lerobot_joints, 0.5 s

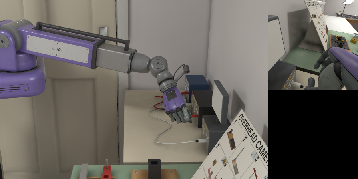R joints 29 82 109 141 52 -75, 641 -424 118, 50 -15 -85, -29 -96 0, 9, tips 18 28 104, 18 67 105, 6 36 87, -9 32 78, -18 32 70. Torso joints 621. Base. Camera 166 -1605 720, 21 91 -36, 97 -22 0
{"j1.pos": 29.1, "j2.pos": 82.3, "j3.pos": 109.1, "j4.pos": 140.5, "j5.pos": 51.6, "j6.pos": -75.0, "grip.pos": 10, "thumb_x.pos": 17.5, "thumb_y.pos": 28.0, "thumb_z.pos": 104.2, "index_x.pos": 17.6, "index_y.pos": 67.4, "index_z.pos": 105.0, "middle_x.pos": 6.3, "middle_y.pos": 36.5, "middle_z.pos": 86.9, "ring_x.pos": -8.5, "ring_y.pos": 31.8, "ring_z.pos": 78.1, "little_x.pos": -17.9, "little_y.pos": 32.3, "little_z.pos": 69.9, "t1.pos": 621.1, "forward.pos": 0.0, "left.pos": 0.0, "turn_left.pos": 0.0}

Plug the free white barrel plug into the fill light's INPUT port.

{"j1.pos": 29.4, "j2.pos": 84.4, "j3.pos": 93.9, "j4.pos": 141.7, "j5.pos": 53.0, "j6.pos": -77.0, "grip.pos": 9, "thumb_x.pos": 17.1, "thumb_y.pos": 28.1, "thumb_z.pos": 104.1, "index_x.pos": 17.1, "index_y.pos": 67.9, "index_z.pos": 104.7, "middle_x.pos": 6.3, "middle_y.pos": 36.7, "middle_z.pos": 87.0, "ring_x.pos": -8.5, "ring_y.pos": 31.7, "ring_z.pos": 77.4, "little_x.pos": -17.7, "little_y.pos": 32.5, "little_z.pos": 70.6, "t1.pos": 621.1, "forward.pos": 0.0, "left.pos": 0.0, "turn_left.pos": 0.0}
